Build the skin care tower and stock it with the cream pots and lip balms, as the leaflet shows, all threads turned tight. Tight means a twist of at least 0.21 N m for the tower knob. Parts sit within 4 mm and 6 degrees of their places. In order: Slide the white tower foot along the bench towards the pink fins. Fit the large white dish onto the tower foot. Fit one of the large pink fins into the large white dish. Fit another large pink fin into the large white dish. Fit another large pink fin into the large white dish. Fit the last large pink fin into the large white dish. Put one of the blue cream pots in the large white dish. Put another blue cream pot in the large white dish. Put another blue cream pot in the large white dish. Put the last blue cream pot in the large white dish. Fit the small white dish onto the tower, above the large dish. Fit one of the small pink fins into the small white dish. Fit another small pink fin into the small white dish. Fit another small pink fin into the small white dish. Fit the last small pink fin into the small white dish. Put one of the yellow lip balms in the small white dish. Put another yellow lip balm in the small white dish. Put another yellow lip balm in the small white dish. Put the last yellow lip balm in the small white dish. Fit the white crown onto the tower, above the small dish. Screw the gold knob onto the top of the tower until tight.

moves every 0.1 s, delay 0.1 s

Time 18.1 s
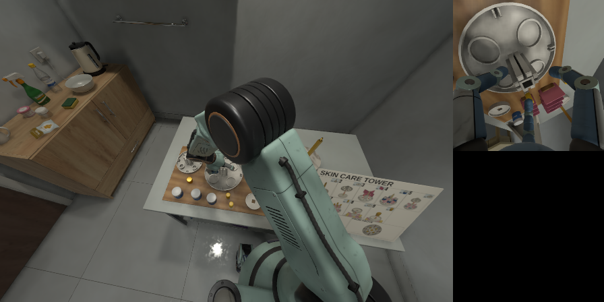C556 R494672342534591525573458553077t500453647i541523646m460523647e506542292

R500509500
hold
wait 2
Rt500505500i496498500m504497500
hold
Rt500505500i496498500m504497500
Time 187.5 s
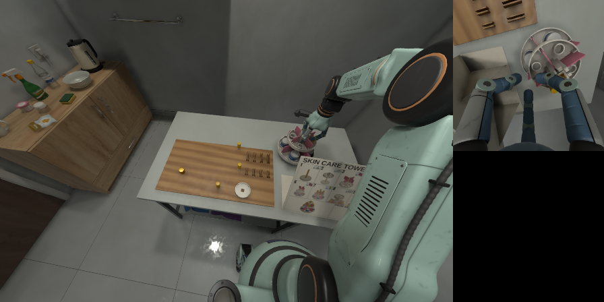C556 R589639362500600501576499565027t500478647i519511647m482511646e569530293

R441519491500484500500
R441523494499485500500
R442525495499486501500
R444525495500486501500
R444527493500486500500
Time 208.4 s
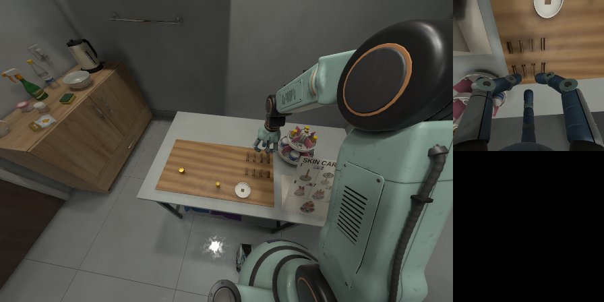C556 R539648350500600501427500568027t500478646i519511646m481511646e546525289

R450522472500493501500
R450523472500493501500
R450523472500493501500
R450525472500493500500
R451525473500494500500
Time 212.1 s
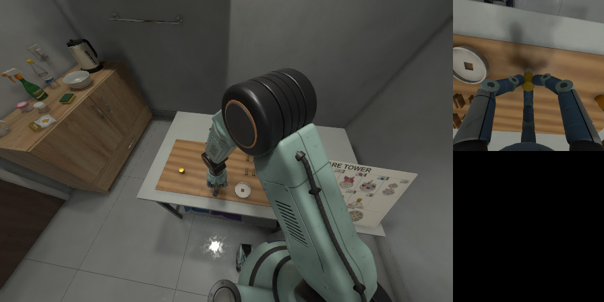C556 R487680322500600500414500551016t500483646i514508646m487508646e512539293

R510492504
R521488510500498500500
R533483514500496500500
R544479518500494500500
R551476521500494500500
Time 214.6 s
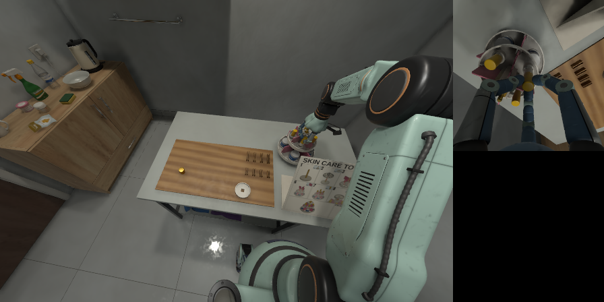C556 R595648368500600500403500476016t500483646i514508646m487508646e572537300

hold
R500502500500500499500
R500503500500499498500
R499506500
R499508500t500506497i493496497m506496497
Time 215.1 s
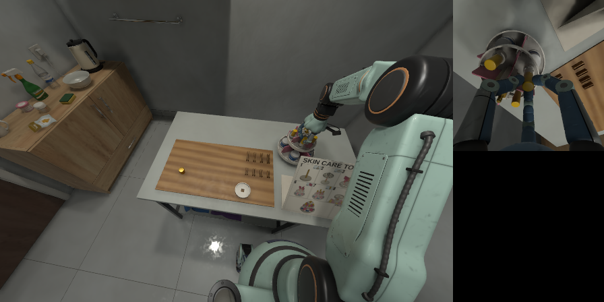C556 R595649368502600500403502475016t500483646i514508646m487508646e571537300

R500509500
R500508500
R500508500
R500507500
R500505500
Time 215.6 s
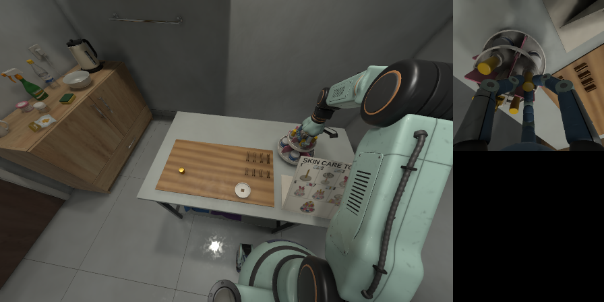C556 R595654368502600500403502475016t500484646i514508646m487508646e572539301

hold
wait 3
Rt500503499i497498499m503498499
Rt500499500i499500500m501500500
Rt500498500i502501500m498501500
Rt500496500i504502500m496502500
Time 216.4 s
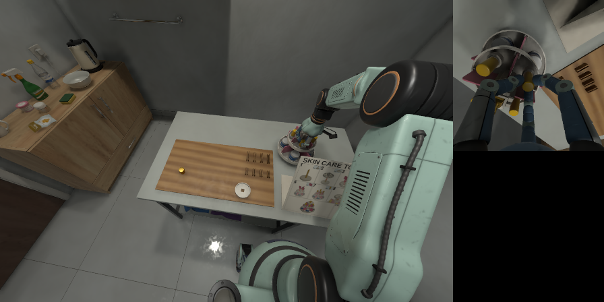C556 R595654368502600500403502475017t500482646i514508647m486508646e572540302

hold
Ri503502500
Ri502501500m498501500
hold
Rt500499500m499501500
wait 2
R500491500t500488500i511506500m489506500
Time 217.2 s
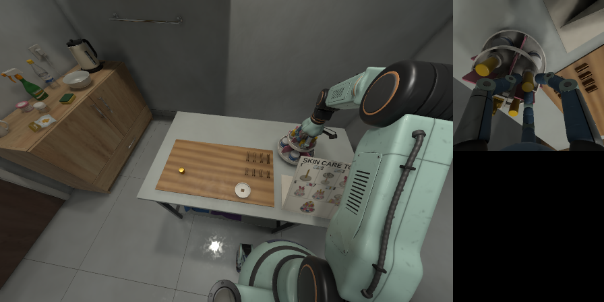C556 R595654368502600500403502475027t500478646i518511646m481511646e572540302

R499482500t500476500i521512500m479512500
R495479497500502500500t500469500i528516500m473516500
R489479493500503500500i521512500
R479481487500505501500
R469483480500508501500
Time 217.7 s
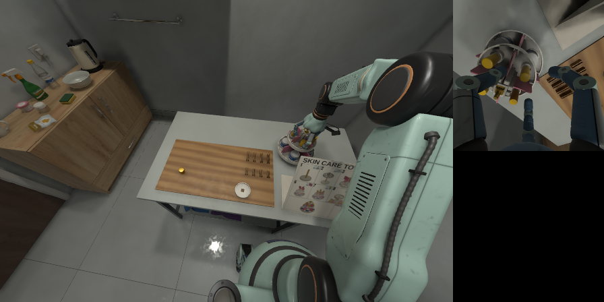C556 R593646367503600500403503477084t500449646i543525647m457525647e570535298

R458489474499511501500m498501500
R451496471499512501500
R447502471500512501500
R446508473500511501500
R448517474499509501500
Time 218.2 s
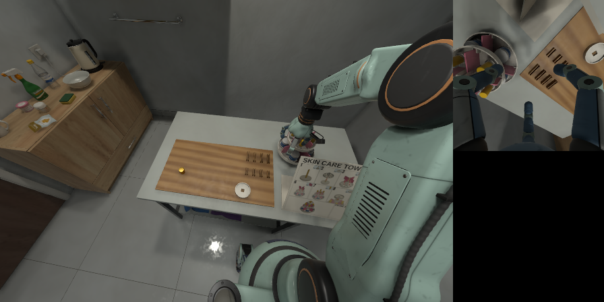C556 R570642353501600501400501497093t500445646i547527647m453527647e559523287

R451524475499508501500
R456531474500507501500
R459535471500507501500
R463537470500506501500
R466540470500506501500
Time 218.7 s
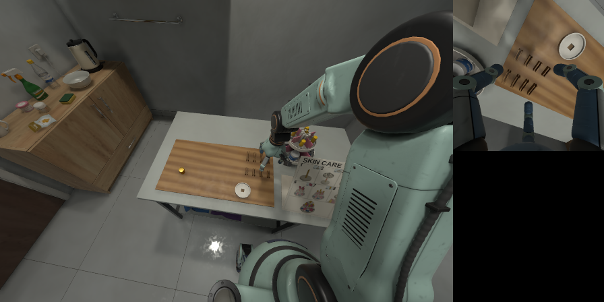C556 R544656338501600500401501513093t500445646i547527647m453527647e548523287

R466541470500506501500
R466540471500505501500
R468537474500503501500
R472531479500502501500
R479522485
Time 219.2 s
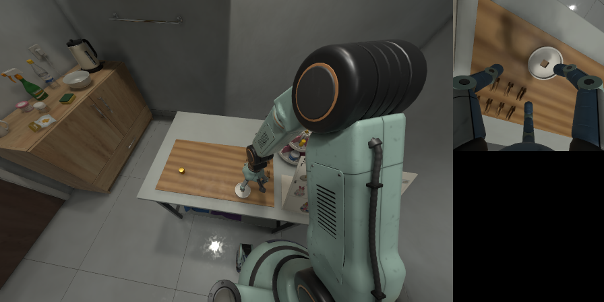C556 R525677322500600500402500522093t500445646i547527647m453527647e535532296

R486514490500501500500
R493507495
hold
hold
hold
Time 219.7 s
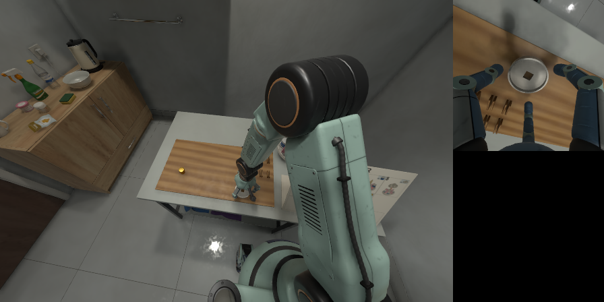C556 R518684317500600500403500523093t500445646i547527647m453527647e528537299

hold
R500507500
R500514499
R500515500
R500512500
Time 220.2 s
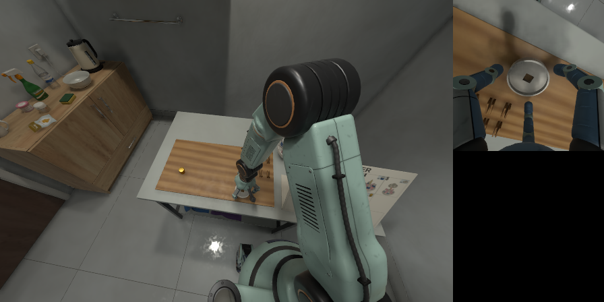C556 R518687317500600500403500523093t500445646i547527647m453527647e527539301

R500506500
hold
hold
hold
Rt500506500i496498500m504497500
hold
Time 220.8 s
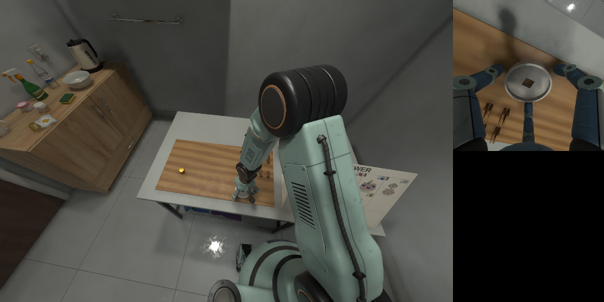C556 R518690317500600500403500523093t500445646i547527647m453527647e527542303

Ri496498500m504498500
Rt500505500i496498500m504498500
Rt500505500i496498500m504498500
Rt500505500i496497500m504498500
Rt500499500i496497500m504498500
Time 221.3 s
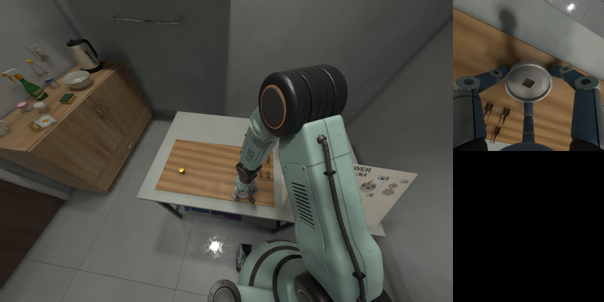C556 R518690317500600500403500523078t500454646i541524647m459524647e527542303

Ri496497500m501500500
Rt500503500m504498500
Rt500509499i491495498m510494498
Rt500513498i485492497m515491497
Rt500512498m515491497
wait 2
R501490500m514492497
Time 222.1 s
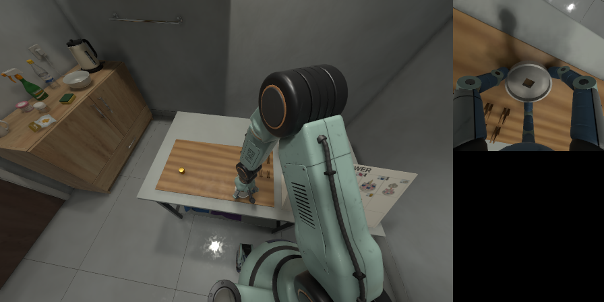C556 R518690317500600500403500523074t500455646i539522647m461522646e527542303

R503478502500499500500
R509467506500497500500
R518460511499496500500
R526455517499494500500
R532454522500492500500
